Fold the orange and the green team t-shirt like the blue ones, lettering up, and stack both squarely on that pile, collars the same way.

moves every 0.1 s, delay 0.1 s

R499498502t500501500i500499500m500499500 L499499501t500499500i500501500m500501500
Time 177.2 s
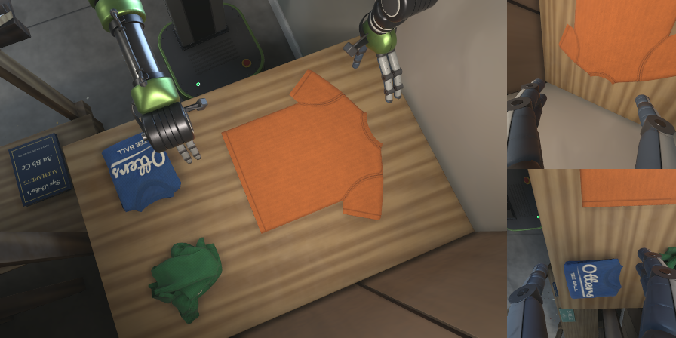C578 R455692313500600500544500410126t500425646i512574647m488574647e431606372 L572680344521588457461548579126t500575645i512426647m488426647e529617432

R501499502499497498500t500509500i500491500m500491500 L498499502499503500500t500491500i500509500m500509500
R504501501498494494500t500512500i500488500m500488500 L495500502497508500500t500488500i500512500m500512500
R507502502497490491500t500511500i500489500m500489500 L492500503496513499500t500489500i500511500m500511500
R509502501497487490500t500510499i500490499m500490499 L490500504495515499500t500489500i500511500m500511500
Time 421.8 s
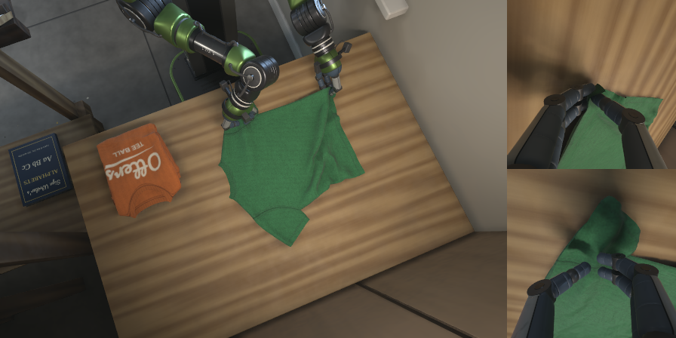C578 R489731334499600500580500560024t500480644i512521645m488521645e432679392 L559733361525592468551460424000t500506646i512497648m488496647e512676473

R500496501500499500500
R499499501
hold
hold
R499497504500496500500
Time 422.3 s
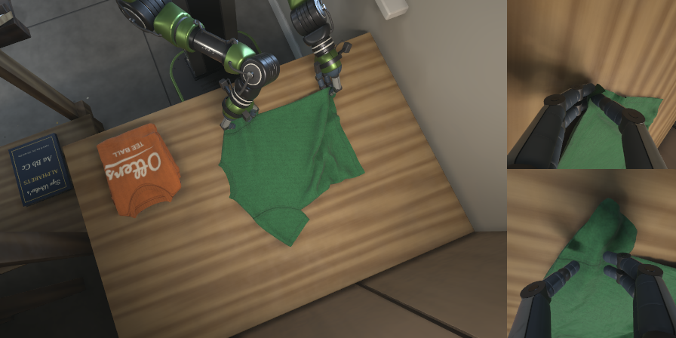C578 R489730334499600500579500561034t500474646i512525646m488525646e431679392 L559733361525592468551460424000t500506646i512497648m488496647e512676473

R499494508500490500500
R499491512500485500500
R498490515500482500500
R498490515500481499500
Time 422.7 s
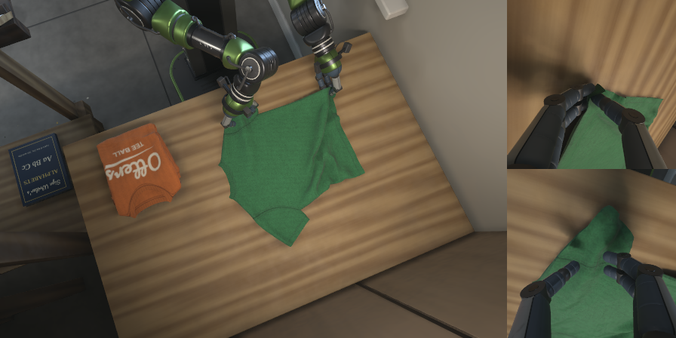C578 R489728337499600500570500571034t500474646i512525646m488525646e429679394 L559733361525592468551460424000t500506646i512497648m488496647e512676473

R498491515500481499500
R498493515500481499500
R498494515500481500500
R498495515500481500500
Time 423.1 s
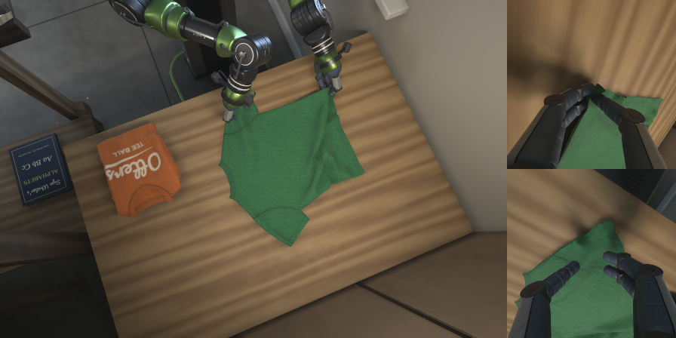C578 R489726342500600500554500584034t500474646i512525646m488525646e423679398 L559733361525592468551460424000t500506646i512497648m488496647e512676473

R497496514500481500500
R497497514500481500500
R497497514500481500500
R497498514500483499500
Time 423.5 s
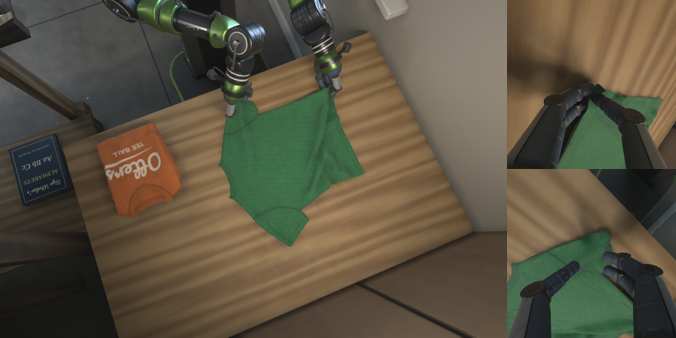C578 R488725346500600500535500594034t500474646i512525646m488525646e418679400 L559733361525592468551460424000t500506646i512497648m488496647e512676473

R497499514500485499500
R498501514500487499500
R497502514500488500500
R497503514500489500500
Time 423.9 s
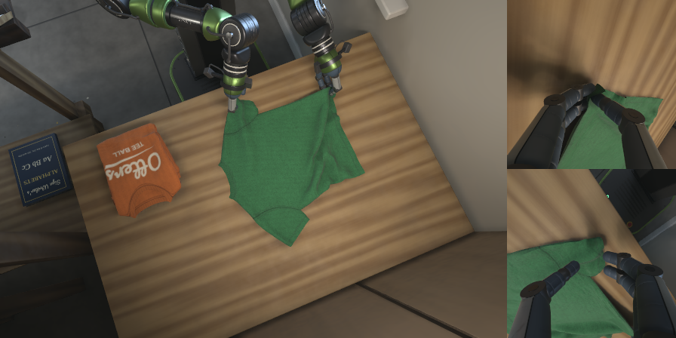C578 R487725350500600500519500598034t500474646i512525646m488525646e413679403 L559733361525592468551460424000t500506646i512497648m488496647e512676473

R497503514500489500500
R497504514500488500500
R497505513500488500500
R497505511500491500500
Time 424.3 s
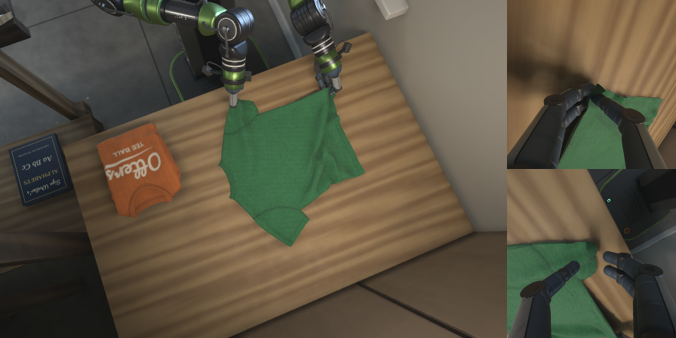C578 R487726355500600500506500600034t500474646i512525646m488525646e408679404 L559733361525592468551460424000t500506646i512497648m488496647e512676473

hold
hold
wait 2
R500503500t500501499
R501506500500501500500t500506498i500497499m500496499
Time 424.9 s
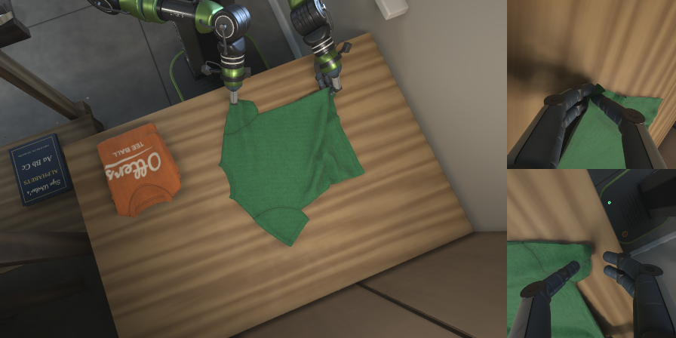C578 R486727356500600500502500600034t500474646i512525646m488525646e406678404 L559733361525592468551460424000t500506646i512497648m488496647e512676473

R501509499500502500500t500503500i500498500m500497500
R501511499t500505499i500496499m500496499
R501512498500503499500t500512496i500490498m500490498
R501513499t500501500i500499500m500499500
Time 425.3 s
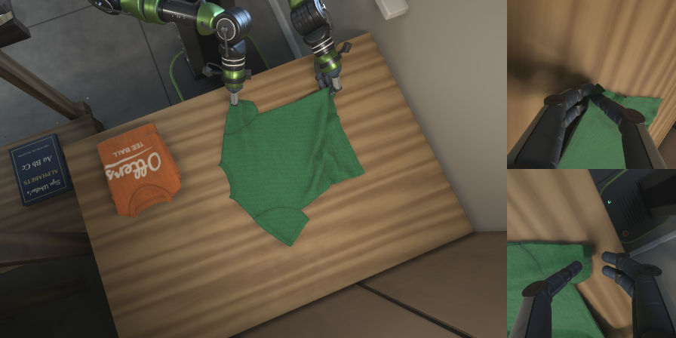C578 R487730356500600500503500600025t500479644i512522646m488521646e407678404 L559733361525592468551460424000t500506646i512497648m488496647e512676473

R501513498499503499500t500495502i500502501m500502501
R501513499499503500500
R501511499
R501510499500502500500
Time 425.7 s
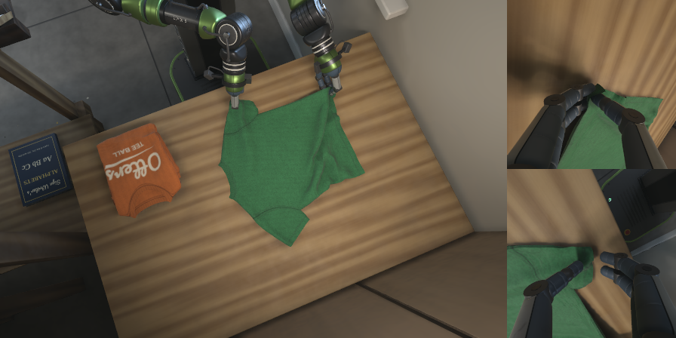C578 R487734355500600500507500600027t500478645i512521646m488521646e408679404 L559733361525592468551460424000t500506646i512497648m488496647e512676473

hold
hold
hold
hold
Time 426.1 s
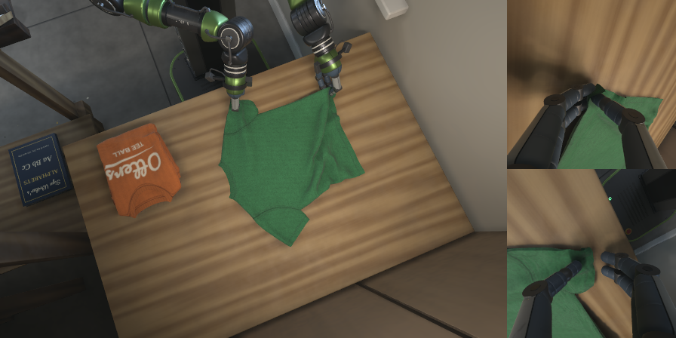C578 R487736355500600500508500600028t500477646i512522646m488521646e408679404 L559733361525592468551460424000t500506646i512497648m488496647e512676473

hold
R499501501
R499502501
R499503501
R500503500
R500503500
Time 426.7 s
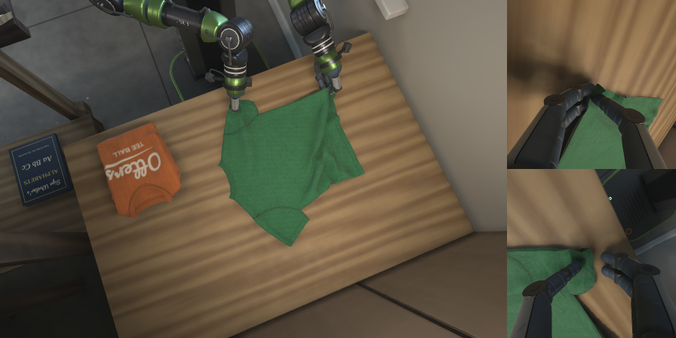C578 R487737355500600500508500600028t500477646i512522646m488521646e408679404 L559733361525592468551460424000t500506646i512497648m488496647e512676473

R500503500
hold
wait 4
R499502500t500504500i500496500m500496500
R499502499
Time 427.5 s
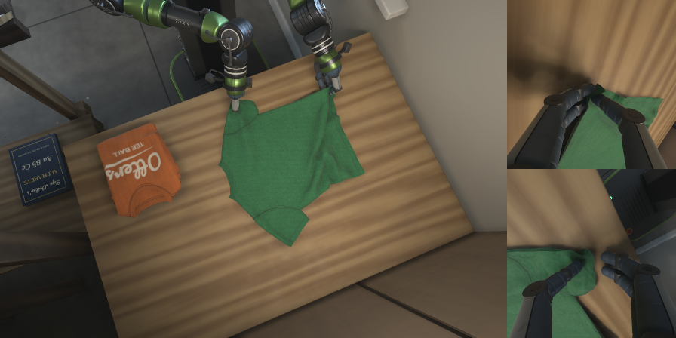C578 R487738355501600499508501600027t500478645i512522646m488521646e408679404 L559733361525592468551460424000t500506646i512497648m488496647e512676473

R499502498t500504500m500496500
R499502497t500504500i500496500m500496500
R499502497t500504500i500496500m500496500
R499502497t500504500m500496500
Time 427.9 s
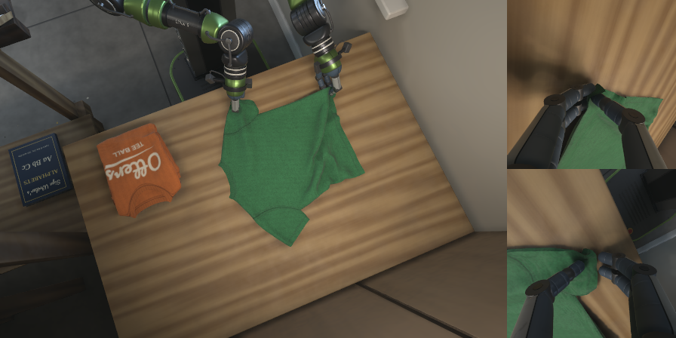C578 R487738353501600499508501600017t500482645i512517646m488517646e409679404 L559733361525592468551460424000t500506646i512497648m488496647e512676473

R499502497i500496500m500496500
R499502497t500503500i500496500m500496500
R499502497t500503501i500496500m500495500
Ri500496500m500495500
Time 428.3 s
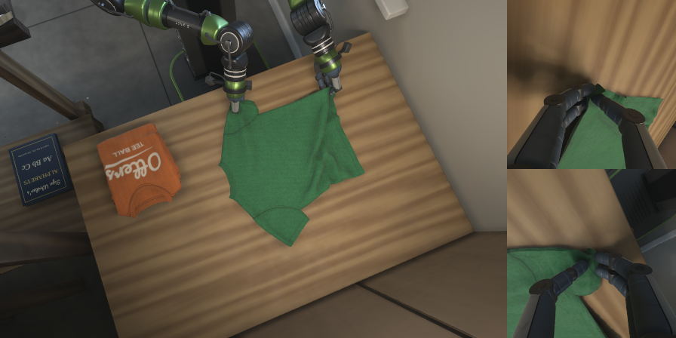C578 R487738352501600499508501600008t500487644i512513646m488512646e409679404 L559733361525592468551460424000t500506646i512497648m488496647e512676473

Rt500503501i500496500m500495500
R499503501t500503501i500496500m500495500
Rt500504500i500496500m500495500
Rt500504500i500496500m500495500
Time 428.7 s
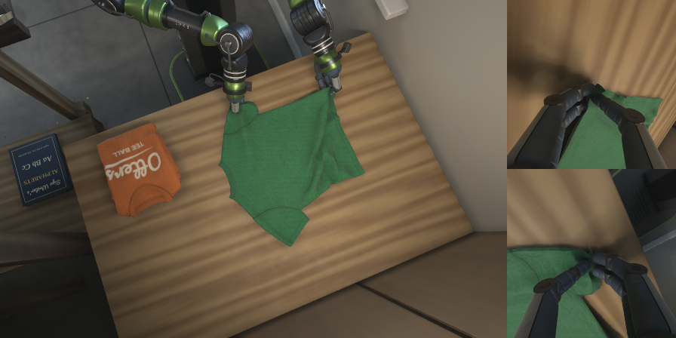C578 R487738352501600499508501600000t500491645i512508646m488507647e409679404 L559733361525592468551460424000t500506646i512497648m488496647e512676473

R499502502t500499500i500495500m500494500
Ri500495500
Ri500494500
R499503501t500503499i500497499m500495498
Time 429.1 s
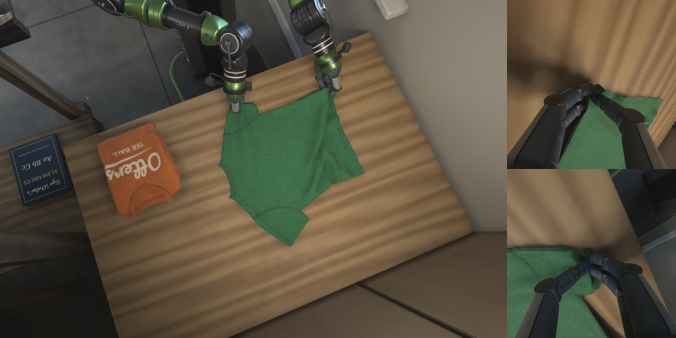C578 R487738352501600499508501600000t500490645i512504647m488503648e409679404 L559733361525592468551460424000t500506646i512497648m488496647e512676473

Rt500513495i500491495m500488494
Rt500521489i500485491m500482490
Rt500523487i500483490m500480489
Rt500522488
R499502501
hold
R499501501 L500499500500500501500
R500497499502499501500 L500498500499501505500
R500492498503498502500 L501495499498502509500
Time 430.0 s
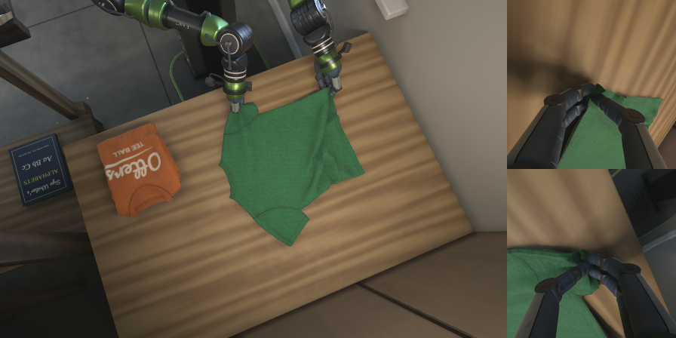C578 R487738352500600500508500600000t500492644i512503646m488502647e410679404 L559733360524592468552460424000t500506646i512497648m488496647e512676473

R501486495503497502500 L502493499499502509500
R502483494503496502500 L502491498502501506500
R502481493503496502500 L502490497504500504500
R503481491503496502500 L501490496506500503500
